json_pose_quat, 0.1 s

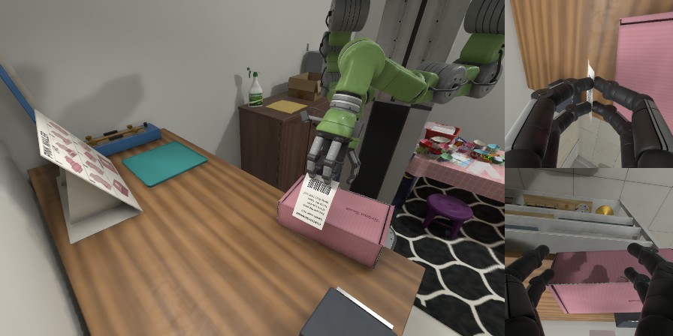R 411 -41 868, 31 2 -95, -6 100 0, 99, tips 19 -58 146, 18 57 147, -18 58 146, -18 -58 146. L 636 1 992, 44 1 -90, -90 -1 -44, 0, tips 19 10 144, 18 -1 141, -18 -2 142, -18 10 144. Base. Camera 1058 151 1287, -65 -54 -54, -63 77 -1
{"right": {"position": [0.411, -0.041, 0.868], "rotation": [0.156, -0.027, 0.987, 0.004], "gripper": 0.099, "thumb": [0.019, -0.058, 0.146], "index": [0.018, 0.057, 0.147], "middle": [-0.018, 0.058, 0.146], "ring": [-0.018, -0.058, 0.146]}, "left": {"position": [0.636, 0.001, 0.992], "rotation": [0.162, -0.692, 0.686, -0.157], "gripper": 0.000, "thumb": [0.019, 0.010, 0.144], "index": [0.018, -0.001, 0.141], "middle": [-0.018, -0.002, 0.142], "ring": [-0.018, 0.010, 0.144]}, "base": [0.000, 0.000, 0.000]}

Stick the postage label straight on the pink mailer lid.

{"right": {"position": [0.419, -0.023, 0.840], "rotation": [0.157, -0.034, 0.987, 0.006], "gripper": 0.100, "index": [0.018, 0.058, 0.146]}, "left": {"thumb": [0.019, 0.006, 0.142], "index": [0.018, 0.008, 0.136], "middle": [-0.018, 0.007, 0.137], "ring": [-0.018, 0.002, 0.142]}}
